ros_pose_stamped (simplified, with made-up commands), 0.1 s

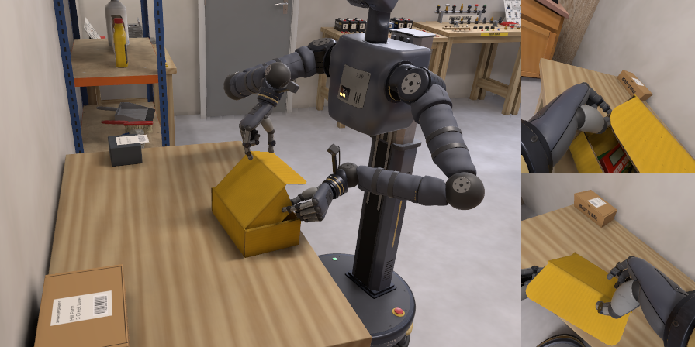R 499 64 228, -10 23 -97, 99 -1 -11, 33, tips 15 13 124, 15 80 125, 6 44 74, -10 40 66, -21 39 60. L 506 215 124, 84 -44 -32, -46 -89 -1, 0, tips 16 -39 124, 16 -53 125, 7 -45 63, -10 -43 56, -22 -42 51. Base. Camera 1164 1114 778, -48 -76 -45, -85 52 4
right_pose: {position: {x: 0.4995, y: 0.0639, z: 0.2283}, orientation: {x: -0.710, y: -0.693, z: -0.045, w: 0.119}}
right_gripper: {position: 0.0335}
right_thumb: {thumb_x: 0.0151, thumb_y: 0.0134, thumb_z: 0.1242}
right_index: {index_x: 0.0150, index_y: 0.0801, index_z: 0.1254}
right_middle: {middle_x: 0.0058, middle_y: 0.0436, middle_z: 0.0742}
right_ring: {ring_x: -0.0098, ring_y: 0.0400, ring_z: 0.0660}
right_little: {little_x: -0.0211, little_y: 0.0387, little_z: 0.0600}
left_pose: {position: {x: 0.5065, y: 0.2146, z: 0.1240}, orientation: {x: 0.789, y: -0.195, z: 0.567, w: 0.136}}
left_gripper: {position: 0.0000}
left_thumb: {thumb_x: 0.0161, thumb_y: -0.0392, thumb_z: 0.1242}
left_index: {index_x: 0.0165, index_y: -0.0527, index_z: 0.1249}
left_middle: {middle_x: 0.0066, middle_y: -0.0445, middle_z: 0.0629}
left_ring: {ring_x: -0.0101, ring_y: -0.0433, ring_z: 0.0558}
left_little: {little_x: -0.0219, little_y: -0.0421, little_z: 0.0506}
base: {forward: 0.0000, left: 0.0000, turn_left: 0.000}

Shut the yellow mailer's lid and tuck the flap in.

right_pose: {position: {x: 0.4976, y: 0.0807, z: 0.2101}, orientation: {x: -0.701, y: -0.704, z: -0.044, w: 0.107}}
right_gripper: {position: 0.0347}
right_thumb: {thumb_x: 0.0146, thumb_y: 0.0124, thumb_z: 0.1242}
right_index: {index_x: 0.0152, index_y: 0.0809, index_z: 0.1254}
right_middle: {middle_x: 0.0058, middle_y: 0.0437, middle_z: 0.0742}
right_ring: {ring_x: -0.0099, ring_y: 0.0399, ring_z: 0.0659}
right_little: {little_x: -0.0209, little_y: 0.0386, little_z: 0.0601}
left_pose: {position: {x: 0.5067, y: 0.2140, z: 0.1202}, orientation: {x: 0.792, y: -0.198, z: 0.561, w: 0.138}}
left_thumb: {thumb_x: 0.0186, thumb_y: -0.0586, thumb_z: 0.1168}
left_index: {index_x: 0.0202, index_y: -0.0339, index_z: 0.1160}
left_middle: {middle_x: 0.0065, middle_y: -0.0441, middle_z: 0.0631}
left_ring: {ring_x: -0.0104, ring_y: -0.0427, ring_z: 0.0561}
left_little: {little_x: -0.0216, little_y: -0.0421, little_z: 0.0505}
base: {forward: -0.0001, left: 0.0000, turn_left: 0.000}
